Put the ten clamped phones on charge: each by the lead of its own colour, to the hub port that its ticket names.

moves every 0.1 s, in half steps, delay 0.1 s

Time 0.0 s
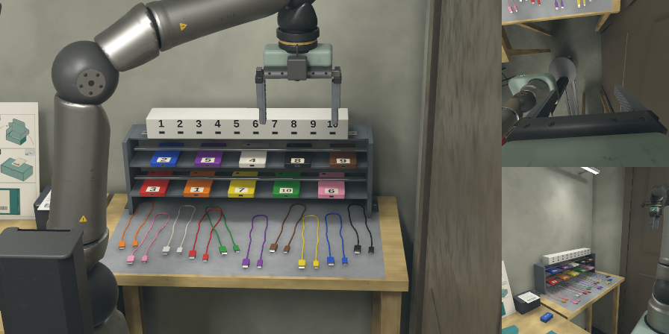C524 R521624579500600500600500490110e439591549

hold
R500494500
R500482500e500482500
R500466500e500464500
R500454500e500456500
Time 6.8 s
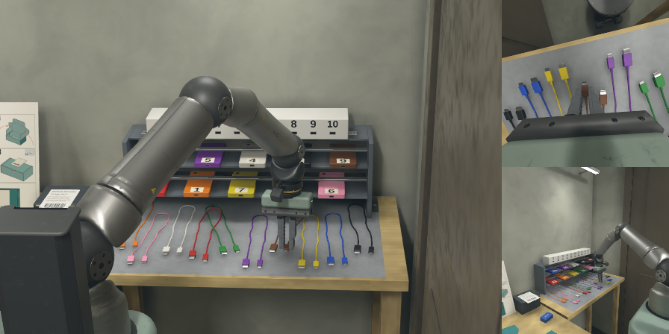C524 R518736669497599487402500521011e479626615

R498522477
R498522489
R500514494
R500506497
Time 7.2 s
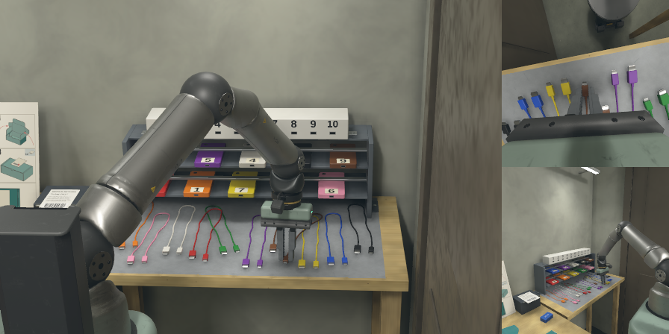C524 R517741663497599486402500519011e480624614

R500502500501500499510
R500500500501500499508
hold
hold
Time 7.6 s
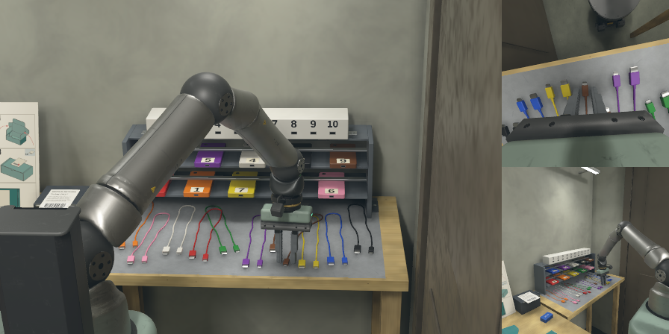C524 R518741663498599487402500519019e480624614

R499498501
R499488501499500501500
R500478500494500503500
R501472499473500506500
R500472500451500509500
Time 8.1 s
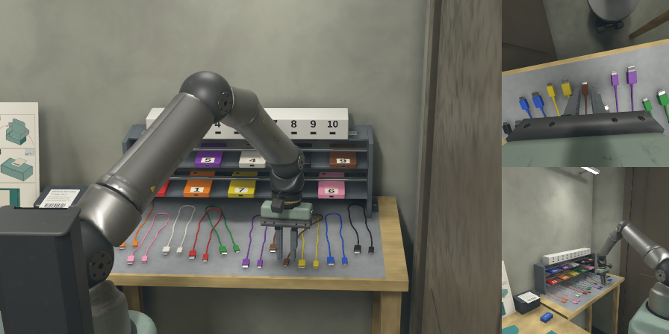C524 R517739663497599485402500519019e479624614

R499478501444498510500
R500484497451500509500
R500494497470500505500
R499500499
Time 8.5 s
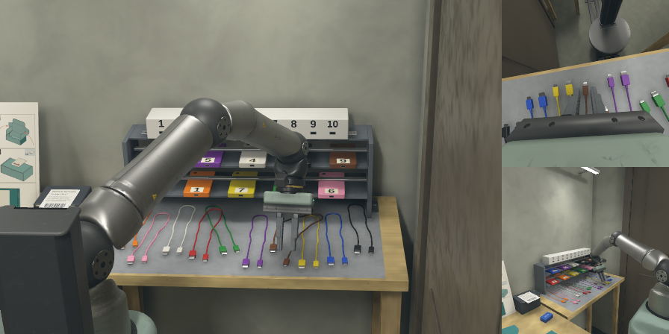C524 R518733663490586451402500519019e478643624

hold
hold
R500516497500502500500
R502532496500504500500
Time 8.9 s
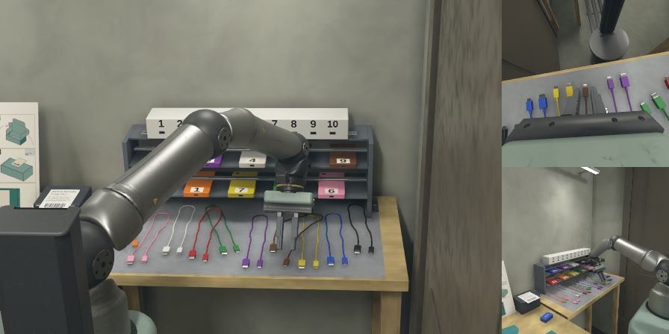C524 R517733662490584447402500519019e478647625

R503534497500504500500
R500526500
R499514501
R500504500500500500481
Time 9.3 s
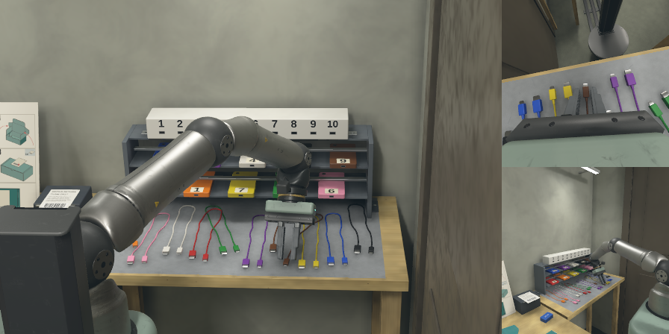C524 R518740662489584447402500521019e478651626

hold
hold
hold
hold
R500490500
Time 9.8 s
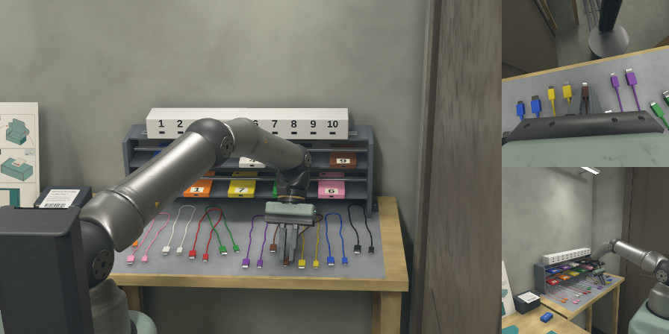C524 R518740662489584447402500521011e479651626

R500478500
R503460503500492500500
R507442507500482500500e493464495
R515432516500458500500e482458500
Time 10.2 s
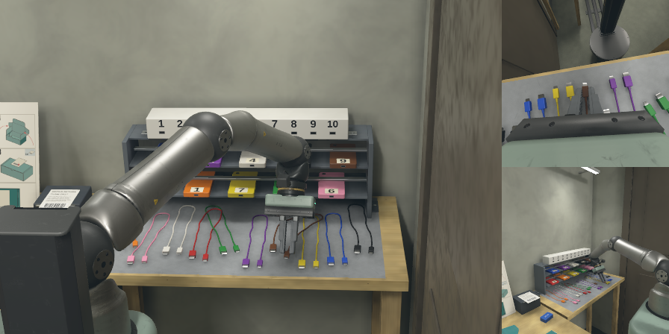C524 R518734662491584446401500517011e478648625

R526428525500434500500e471452504
R532426536499414499500e466442501
R538428539499404499500
R539440540500400500500
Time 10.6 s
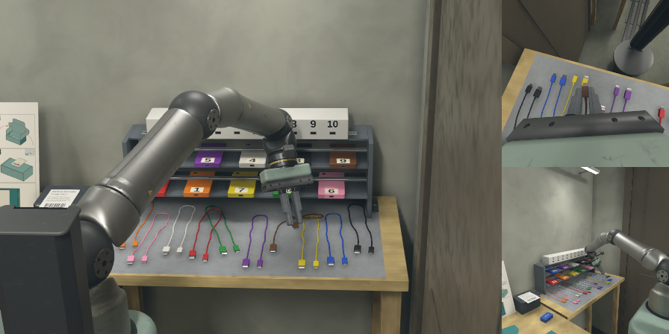C524 R524718669520584449407500464011e472637625

R539454540500400500500
R540474539500400500500
R539490540500400500500e504440459
R538498539500400500500e520450453
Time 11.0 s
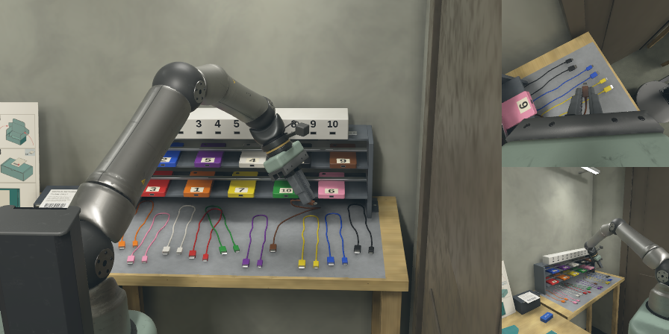C524 R533710677550584477459500409011e467621620

R536500540501400501500
R537498542501400501500
R539494540501400501500
R538492536501406501500
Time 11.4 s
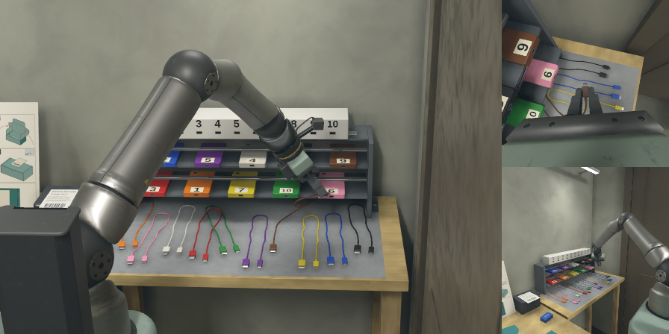C524 R541709686551584518534499406011e473612609

R535486533501414501500e606530421
R534484534501418501500e616558417
R535480533501422501500e610584428
R534480532501424501500
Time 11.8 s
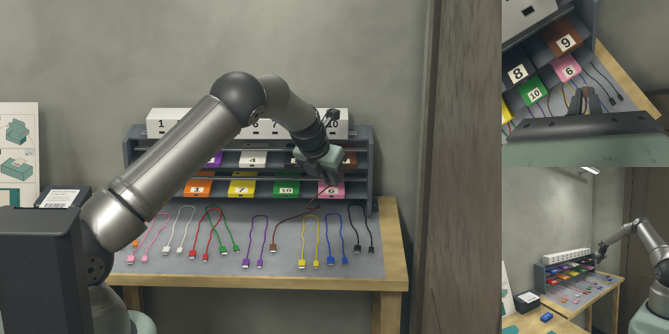C524 R548706694529584545585499447011e495618593

R532484533501434501500
R526494535501450501500
R514506536501472501500
R505510533501490499500
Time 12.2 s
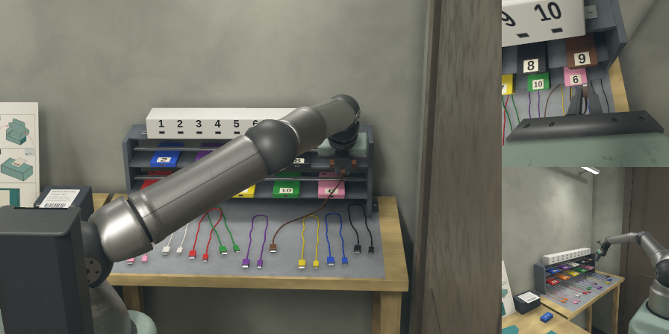C524 R554703702506584554599500488011e508640590

R502508523
R502506514500500500500
hold
hold
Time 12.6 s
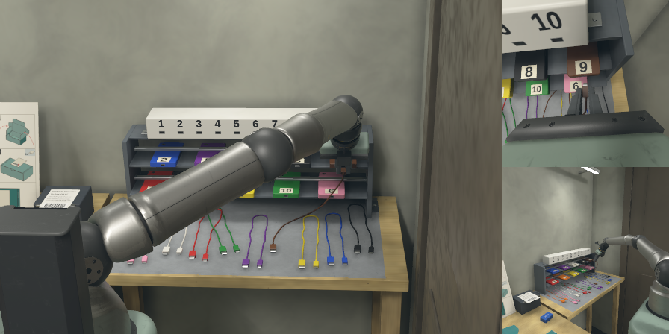C524 R554705707505584554600500491011e506646596

hold
hold
R502500511
R505500520
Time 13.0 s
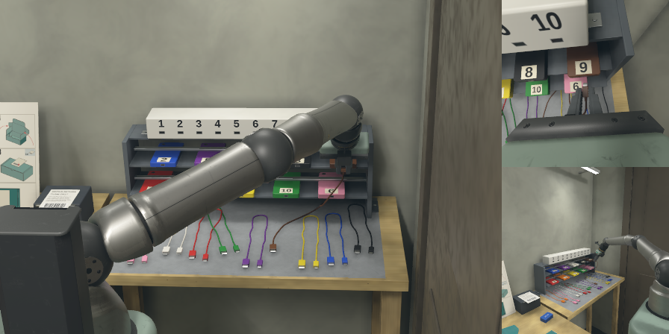C524 R554705707505584554600500490011e506646597

R502502520
R501500510
R501498510
R501500513
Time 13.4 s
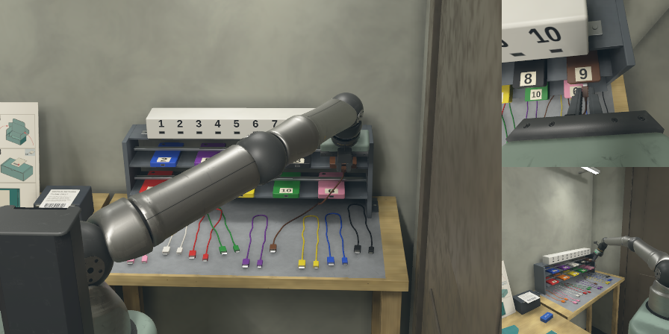C524 R555705710505584554600500490011e504650602

R502500520
R503500524
R504500526
R503500521
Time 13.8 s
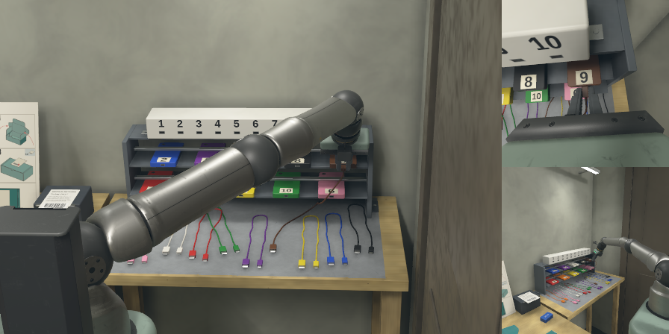C524 R555705712504585552600501491011e500653607

R504500523
hold
R505500514
R503500506
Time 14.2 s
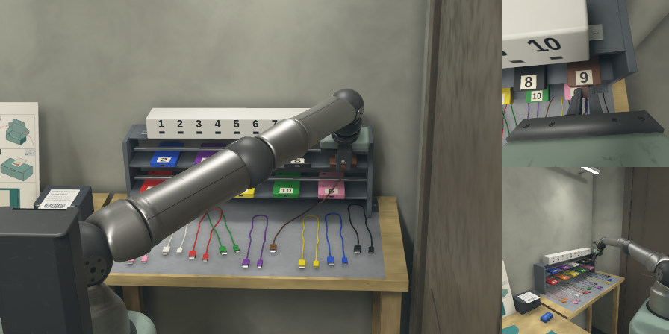C524 R555705712504586552600501491011e498656610

hold
hold
R501500507
hold
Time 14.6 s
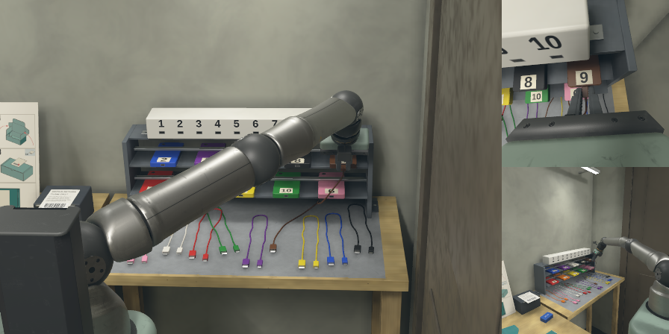C524 R555705712505585553600500491011e501653606

hold
R501500504
R501500501501500499510
R501500501501500499508
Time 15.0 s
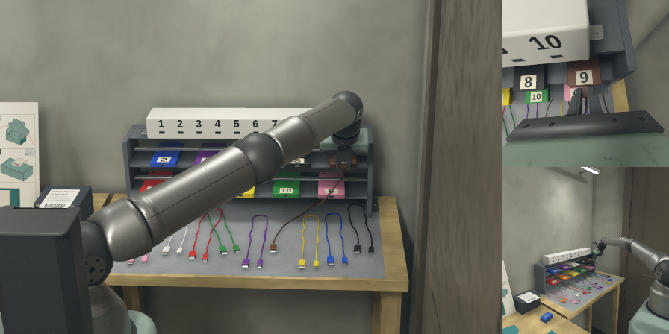C524 R555705712505584554600500491011e501652606

hold
R500492497
R498482491500502500504
R494470481500510500500
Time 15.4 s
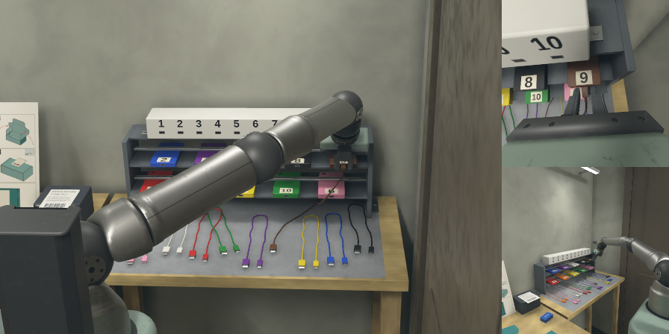C524 R555704711505584554600500490019e502651605

R489464475499522501500
R476468473494544503500e492414467
R463478471490568504500e465402488
R458486468488582505500
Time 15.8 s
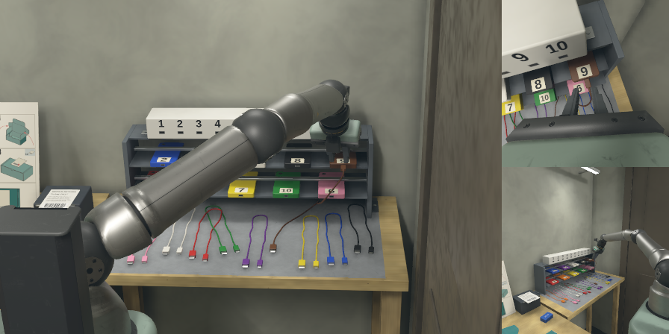C524 R551697706518586548594500465023e503637597

R458490468488590508500
R456500469491594511500
R454510469492596512500
R452520470495596512500e455506551
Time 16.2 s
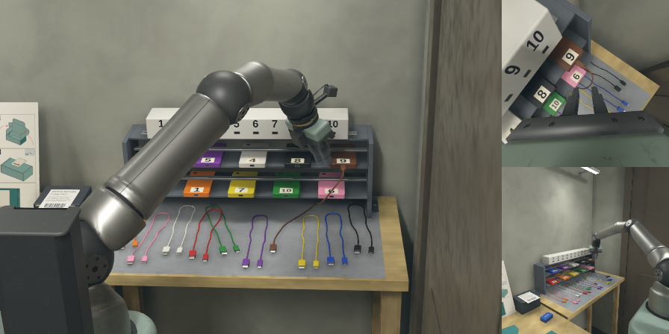C524 R541696699537590522550501414023e488621604

R451528472496596514500
R454534469498598515500
R452536470501598513500
R452542470504596513500
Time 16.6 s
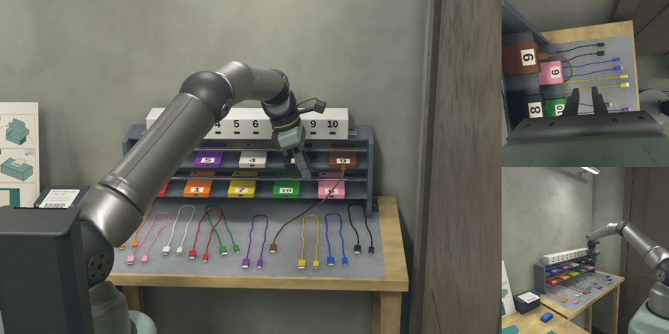C524 R531702692532594493479501402023e480624614

R454546469506594513500e502522511
R454558469509596510500e508514503
R454568469511596509500e509506498
R452574470511592506500e507500493
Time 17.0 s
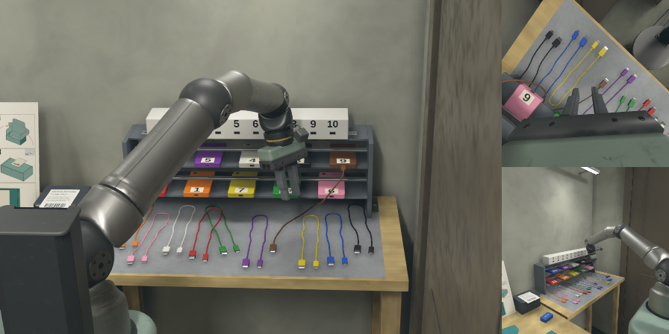C524 R520714685514597482419501442023e479628617

R458574471512588505500
R466568477510572502500
R477558483507550502500
R486542494504526502500
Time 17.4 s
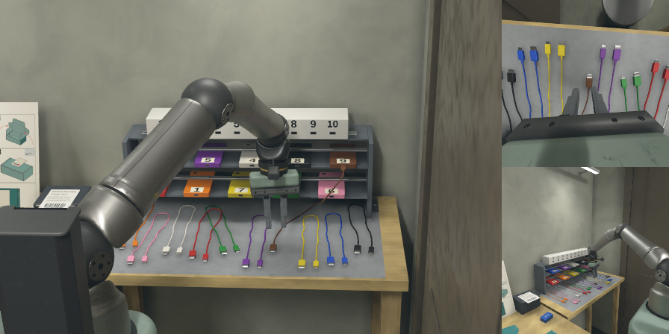C524 R512730680501599485400501498023e480628616

R496524498
R500512500
R500504500500500500500
hold
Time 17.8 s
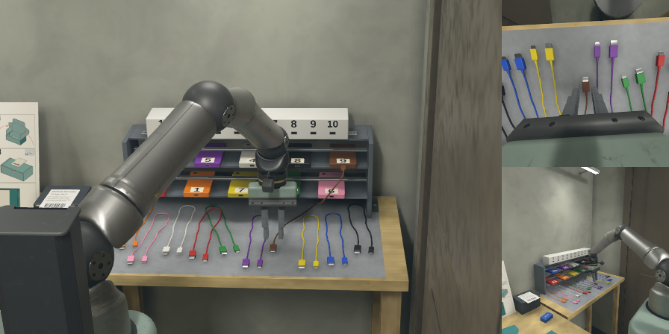C524 R511735679499599486400500505023e480629616

hold
R500514500500504500500
R499530499500506500500
R499532499
